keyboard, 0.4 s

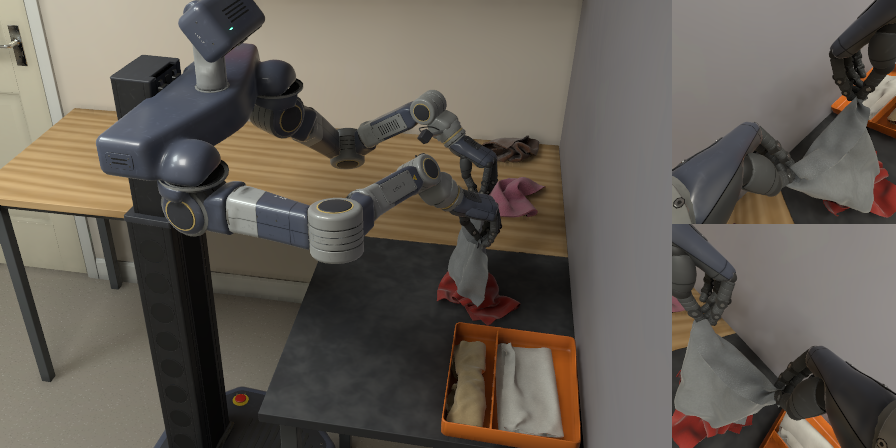R 299 902 1368, 19 98 11, 97 -20 13, 0, tips 15 40 123, 21 54 126, 3 52 124, -13 47 122, -28 49 109. L 326 902 1542, 14 98 -17, -87 20 44, 0, tips 15 -36 125, 21 -50 125, 4 -48 126, -12 -47 122, -28 -49 109. Base. Camera 1129, -1 54 84, 100 1 0

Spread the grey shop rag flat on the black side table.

R> a19 f20 w2 L> a19 f21 w3 q2
